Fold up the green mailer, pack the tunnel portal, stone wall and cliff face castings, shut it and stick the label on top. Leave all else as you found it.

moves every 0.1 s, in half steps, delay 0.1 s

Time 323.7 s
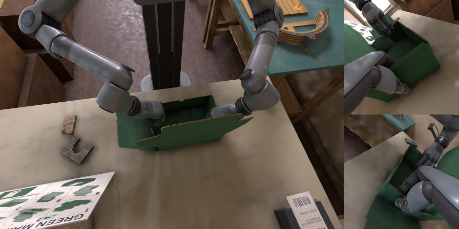C562 R484663336500600500599500517000t516536623i524551624m506549624r487547620e397604389 L543671334494600498598506519017t517469627i525435626m506435627r486436621e595623422

Rt500502500i500499500m500499500r500499500
Rt500499500i500501500m500501500r500501500
R499502498t500499500i500501500m500502500r500502500
Rt500498500i500502500r500503500
Rt500498500i500503500m500503500r500503500
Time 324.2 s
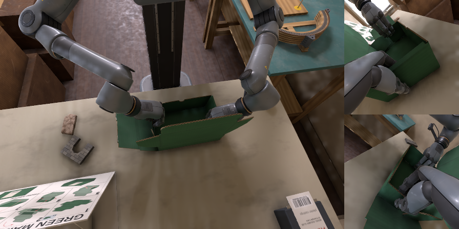C562 R484663336500600500598500517001t517534623i524552624m506551624r487548620e397604389 L543671334494600498598506518017t517469627i525435626m506435627r486436621e594623421

Rt500493500i501511500m500510500r499511500
Rt500487500i501516500m500512499r499515500
R502500499t500483500i502518500m500515500r498518501
Rt500482500i502518500m500516500r498517501 L500502500
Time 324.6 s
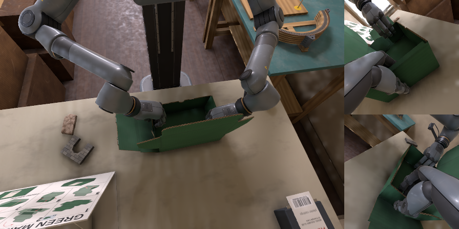C562 R484664336500600500599500517018t516527623i525563624m506560624r486559620e397604389 L543671334494600498598506518017t517469627i525435626m506435627r486437621e594623421

Rt500489500m500516501
Rt500496500m500511500r499511500
Rt500501500m500506500
hold
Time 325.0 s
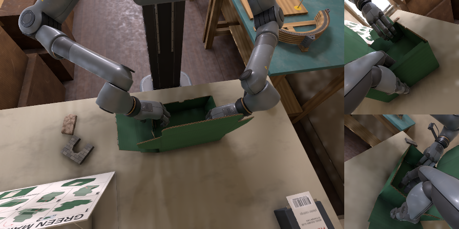C562 R484664336500600500599500517052t516511623i527580624m506579624r485577621e397604389 L543671334494600498598506518017t517469627i525435626m506435627r486437621e594623421

hold
hold
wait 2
R501488502
R501460502
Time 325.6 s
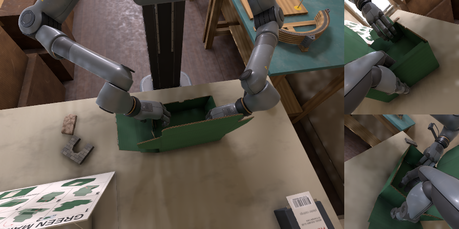C562 R484664336500600500599500517052t517513623i527580624m506581624r484581621e397604389 L543671334494600498598506518017t517469627i525435626m506435627r486437621e594623421

R503438503
R508436508500498500500
R523446514497496499500
R553468522493492499500
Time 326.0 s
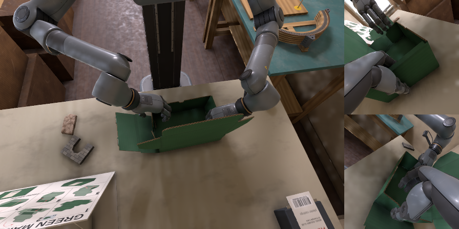C562 R485652337500600500598500518052t517513623i527580624m506581624r484581621e395601388 L543671334494600498598506518017t517469627i525435626m506435627r486437621e594623421

R581486530489488496500
R598496534487486495500
R601498537484486494500
R602500538484486494500
